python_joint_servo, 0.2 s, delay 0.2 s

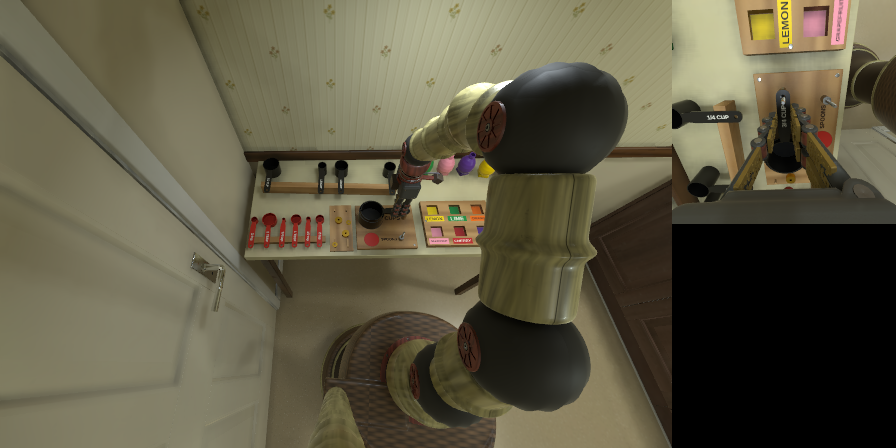R joints -4 11 33 102 -1 35 -91, 525 36 82, -1 -1 -100, -99 -10 1, 21. Torso joints 255. Camera 41 198 866, 46 4 -89, 10 -100 0
arm.servo_j([-0.075, 0.184, 0.578, 1.775, -0.010, 0.610, -1.590])
arm.gripper.move(0.021)
torso.move(0.255)

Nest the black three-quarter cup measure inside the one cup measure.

arm.servo_j([-0.073, 0.185, 0.579, 1.775, -0.008, 0.609, -1.594])
arm.gripper.move(0.032)
